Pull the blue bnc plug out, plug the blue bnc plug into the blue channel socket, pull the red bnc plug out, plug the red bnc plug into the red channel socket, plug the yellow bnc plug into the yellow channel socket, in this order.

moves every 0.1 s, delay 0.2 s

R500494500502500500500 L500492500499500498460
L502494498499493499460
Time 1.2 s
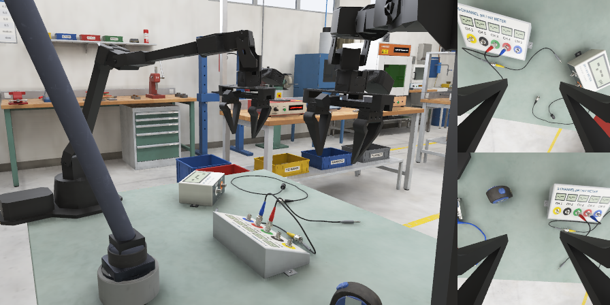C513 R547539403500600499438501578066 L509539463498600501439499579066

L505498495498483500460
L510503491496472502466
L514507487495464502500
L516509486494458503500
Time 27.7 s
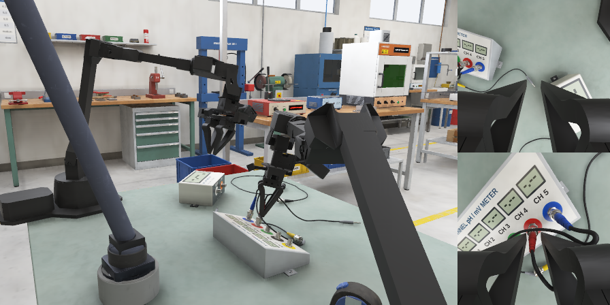C513 R519582441482597483508519598018 L490554479476593473432504573018

hold
hold
hold
hold
R499486503
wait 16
R502475505505500501505
R505464508508501502500
R509448511513502502500
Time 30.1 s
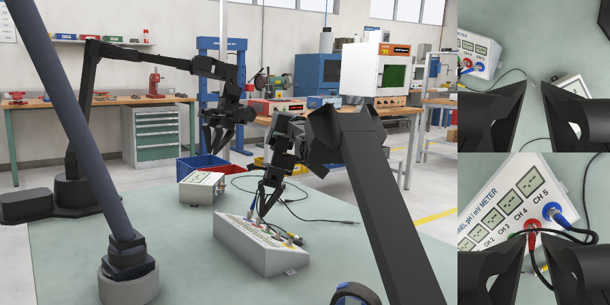C513 R519582441482597483508518598023 L490554479476593473432504573018

R513432514517502503500
R516418515521497503500
R517417511522491502500
R515426507521481500500
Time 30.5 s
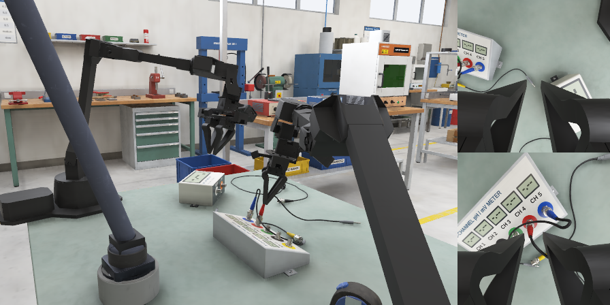C513 R523569444481598495506506600023 L490554479476593473432504573018

R512438502519472497500
R510454499516464495500
R509464497513459493500
R510470496512456492500
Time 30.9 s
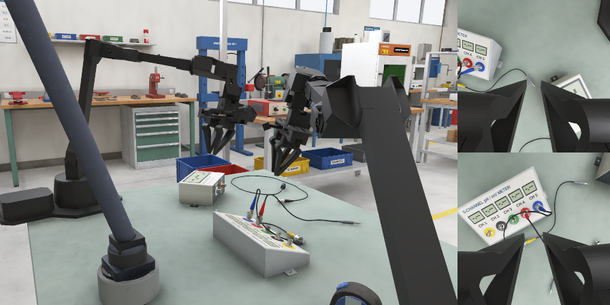C513 R527557445483598504479493597023 L490554479476593473432504573018

R510473496511453491500
R510476496510452492500
R510480494509452492500
R510481493508452492500
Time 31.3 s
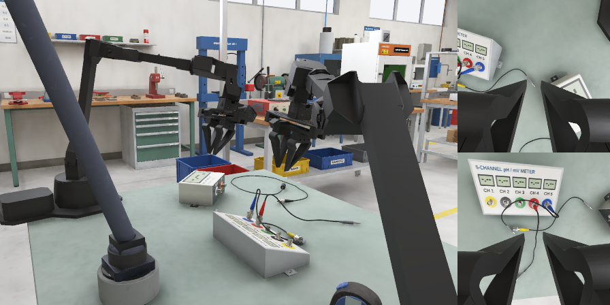C513 R531555444490599504426490566023 L490554479476593473432504573018

R511480494508452492500
R511480495508452491500
R510484496507454492500
R508490496507459492500
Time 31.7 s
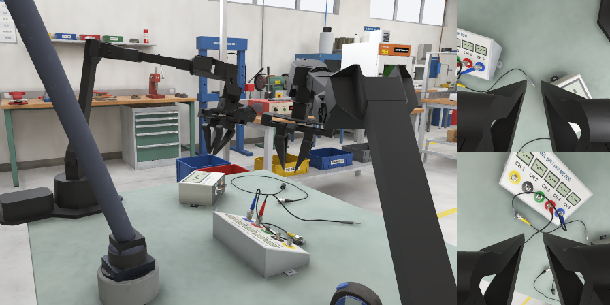C513 R534556442495600503402495521023 L490554479476593473432504573018

R507499497507465494500
R505515498506472495500
R504531499506479497500
R503546500504484498500
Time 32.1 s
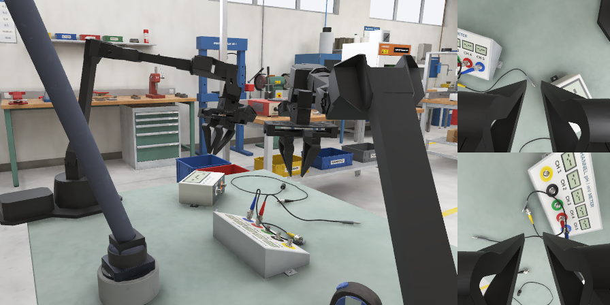C513 R537561441501600505403502477023 L490554479476593473432504573018

R503552500503487498500
R503546501503490499500
R503540501502492499500
R502531501502494499500
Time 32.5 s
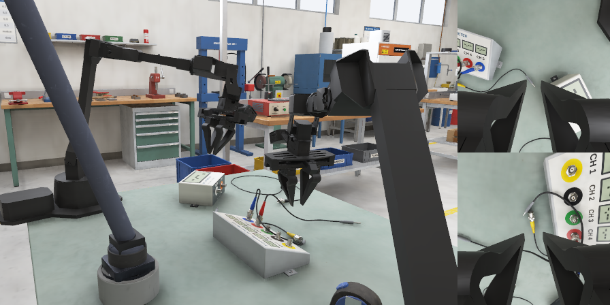C513 R537580441502600507408504460023 L490554479476593473432504573018

R502522501502495500500
R502512502
hold
hold
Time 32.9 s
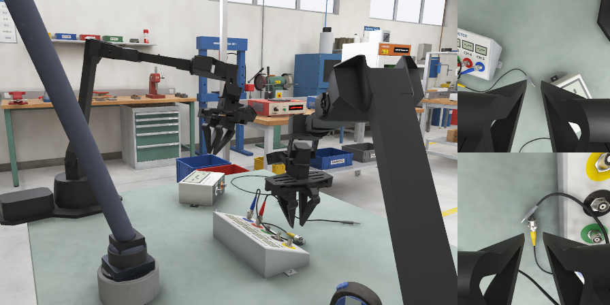C513 R538588440502600508411505455023 L490554479476593473432504573018

hold
R500500502498501503500
R499504502496502505500
R500507503496503506500
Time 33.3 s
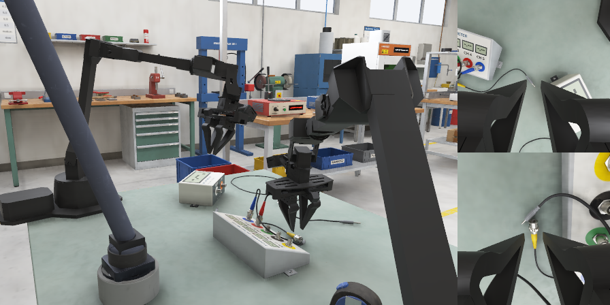C513 R538589440501600507411504455023 L490554479476593473432504573018

R501506505497502505500
R501506504
R500505503
R499501503
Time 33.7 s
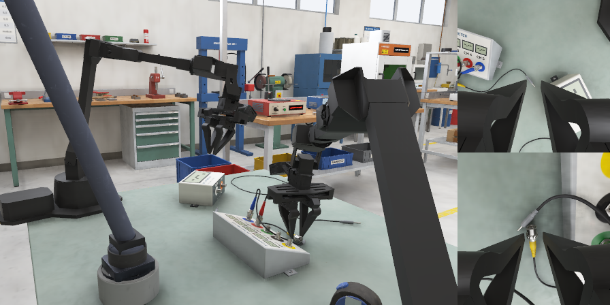C513 R538594440496600501410497457023 L490554479476593473432504573018

R499499503
hold
hold
R499498502501500501477
hold
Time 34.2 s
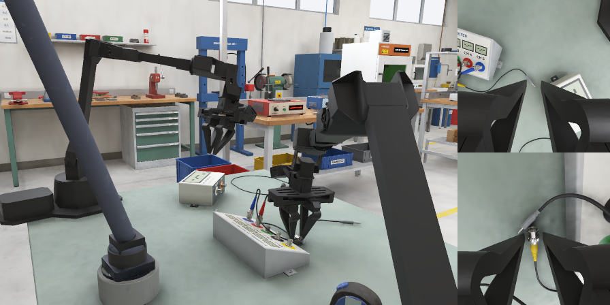C513 R538595440496600501410497458023 L490554479476593473432504573018

hold
R496498501
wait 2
R497482504503500501500
R499466506505501501500
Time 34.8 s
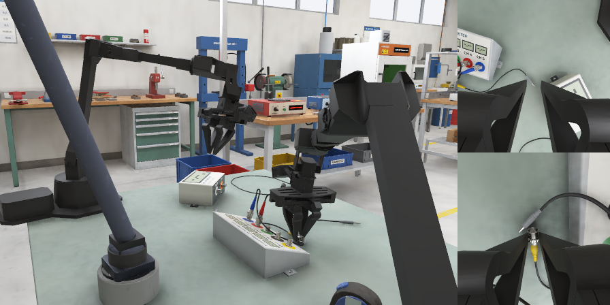C513 R539595440496600501409497458013 L490554479476593473432504573018

R499452506505502500500
R500437507507504500500
R500426506508505500500
R500422503508507499500
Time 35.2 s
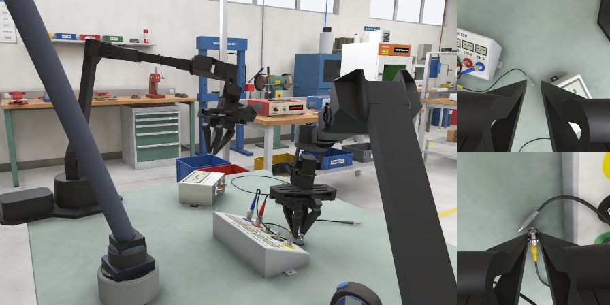C513 R539590440496600501409496460013 L490554479476593473432504573018

R500420501507508499500
R499421500507509499500
R499427496507514498500
R499435492508521497500
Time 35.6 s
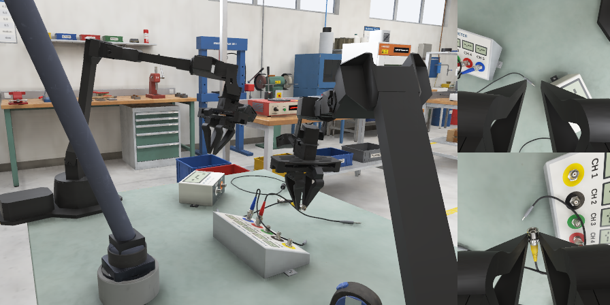C513 R539572439497600503405498468013 L490554479476593473432504573018

R499448488510530496500
R499459485511537495500
R499472481512543494500
R499479480513545494500
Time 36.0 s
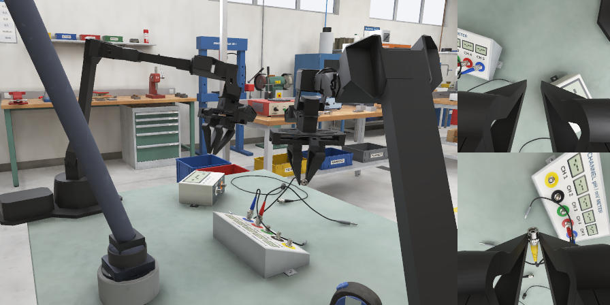C513 R539559436503600508400503500013 L490554479476593473432504573018

R499482479515545495500
R500484479517544496500
R500492480517541496500
R500503483516536497500
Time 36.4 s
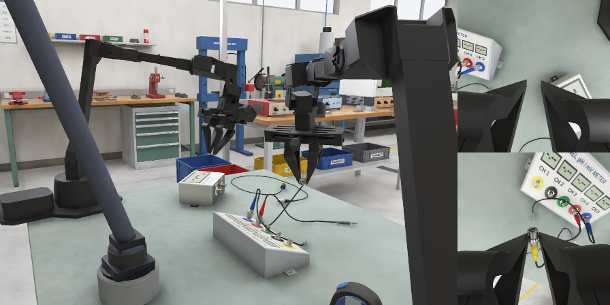C513 R539558428518597515419506558013 L490554479476593473432504573018

R499522487511526497500
R499538491507517498500
R499542495504511498500
R499541497503507499500
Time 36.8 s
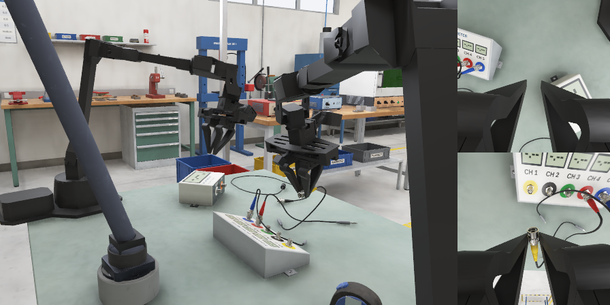C513 R538566424526595518440501580013 L490554479476593473432504573018

R498535497502505499500
R497526497
R495518497502501499500
R493511497
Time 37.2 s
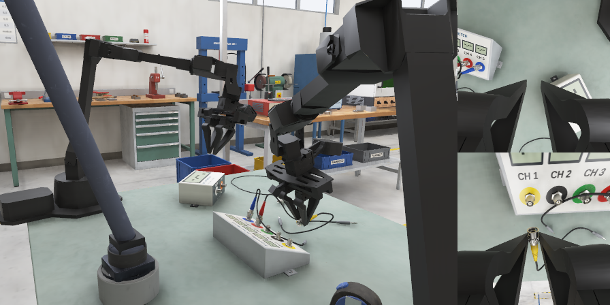C513 R538578423528594517446500584013 L490554479476593473432504573018

R493505498
hold
hold
R500498501501500500500
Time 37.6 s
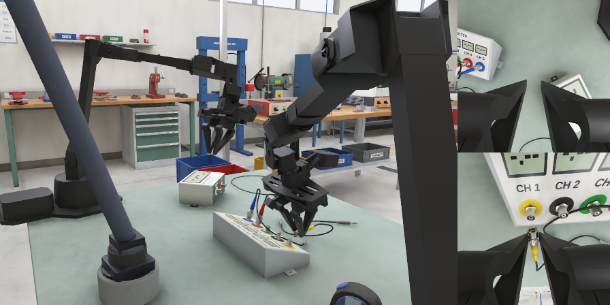C513 R536582421528594518446500584013 L490554479476593473432504573018

hold
hold
hold
hold
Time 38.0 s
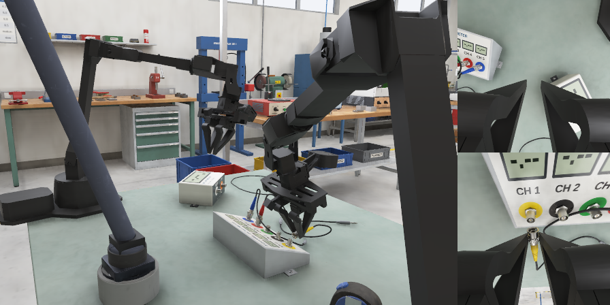C513 R536582421528594518447500584013 L490554479476593473432504573018

hold
R500498501501500500508
R499499500
R498500500
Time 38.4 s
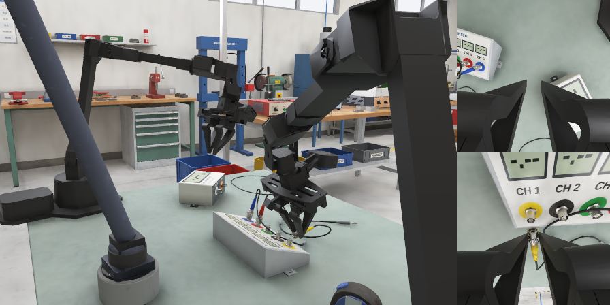C513 R536582421528594518447500585013 L490554479476593473432504573018

R497496500
R495492500501500501508
R492494499496499507500
R491496498491499515500
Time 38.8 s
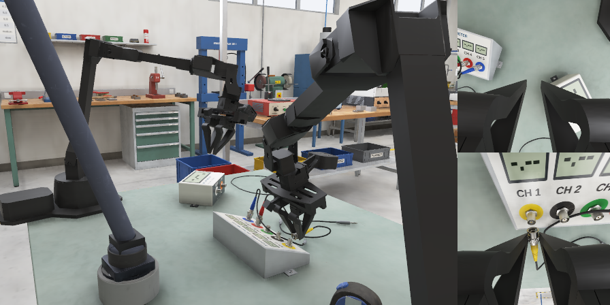C513 R536583421528594517447500585014 L490554479476593473432504573018

R492497500487499521500
R493498500486501524508
R493497500485501524500
R492496499485501525500
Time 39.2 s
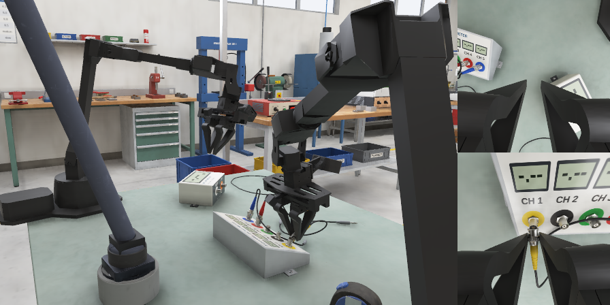C513 R535584419511599505445502584014 L490554479476593473432504573018

R491495499485501525500
R491495499486501524500
R491494500490500517500
R492494501495500510500
